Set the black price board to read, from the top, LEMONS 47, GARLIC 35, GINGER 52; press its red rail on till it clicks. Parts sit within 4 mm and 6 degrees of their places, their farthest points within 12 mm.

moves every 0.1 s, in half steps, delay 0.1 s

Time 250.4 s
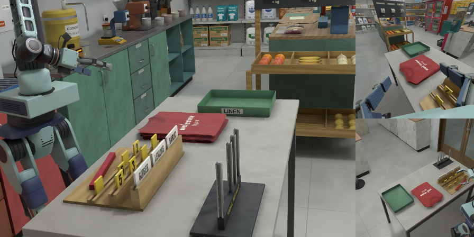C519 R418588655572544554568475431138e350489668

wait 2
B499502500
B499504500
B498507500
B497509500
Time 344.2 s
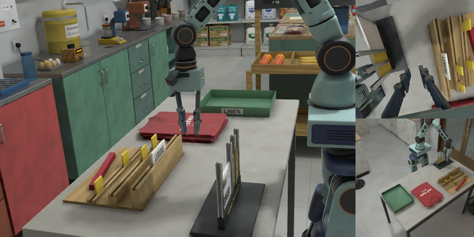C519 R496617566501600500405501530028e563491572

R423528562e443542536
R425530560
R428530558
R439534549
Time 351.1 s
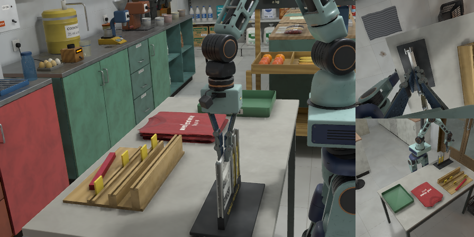C519 R520618515500600500405500530005e570488554

hold
hold
hold
hold
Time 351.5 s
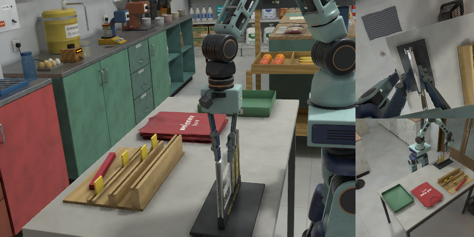C519 R520618515500600500405500530028e570488554

hold
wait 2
R500484500
R500468500
R497450502
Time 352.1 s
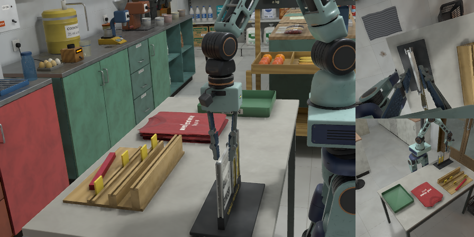C519 R520615515500600500405499530028e572487555

R487442506500500500511
R460466520
R430498533500500500500
R413524540501500502500
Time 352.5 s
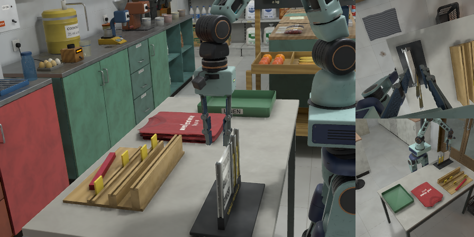C519 R512608519499600500405499530039e572486557

R412532541501500504500
R414534541501500504500
R414534541501500504500
R412536541502500506500e441538513
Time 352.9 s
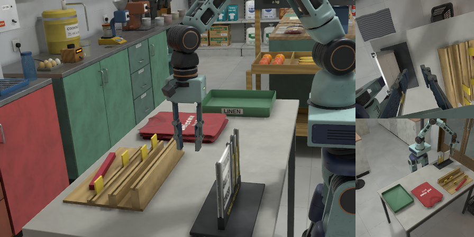C519 R493615528498600501405497530039e559494558

R413534540e444542517
R414534541502500506500e446544513
R413534542
R413534540500500507500
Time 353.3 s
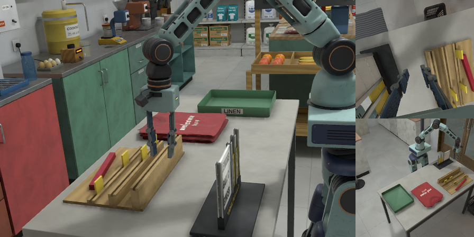C519 R474622537495600502405494530039e546504561

R413534542
R414534541501500504500
R414534541502500506500
R414536541502500506500
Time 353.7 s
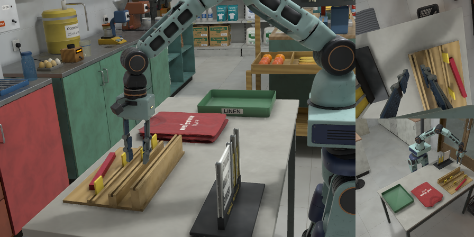C519 R455630546492600503405492530039e535517564

R413534542500500507500
R414534541e459580514
R418536539502502506500e460588513
R430540533502502506500
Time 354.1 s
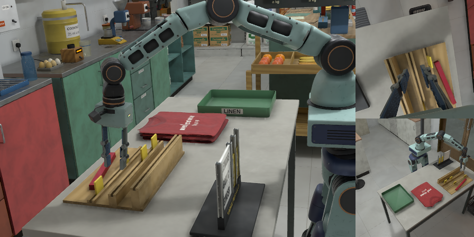C519 R437638556489599504405489530039e525536566

R448542526502500506500
R464532517
R480522509501500504500
R489510502
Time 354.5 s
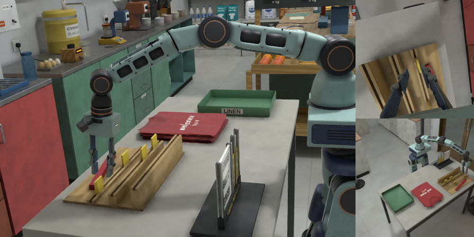C519 R429645560487599504406486530039e521549566

hold
hold
hold
R498510501
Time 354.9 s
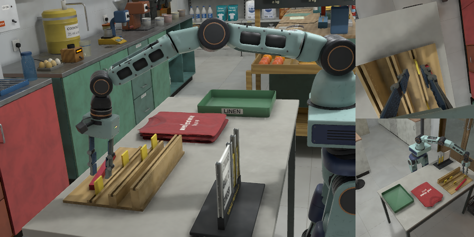C519 R428645560486599504406486530039e521549566

R494520502
R491530501501498502500
R491534501
R493528500
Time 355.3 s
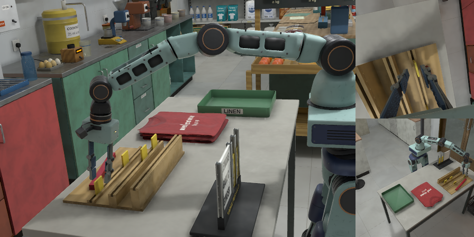C519 R427651560486599505406485529039e520554565

R496520501
R498510501
hold
hold
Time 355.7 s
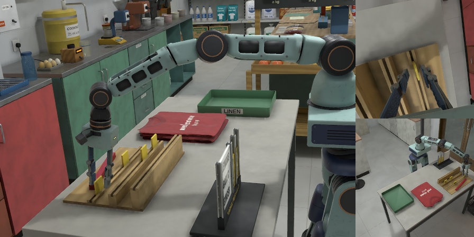C519 R426654560486599505406485529039e519557565

R500498500500500500461
hold
hold
hold
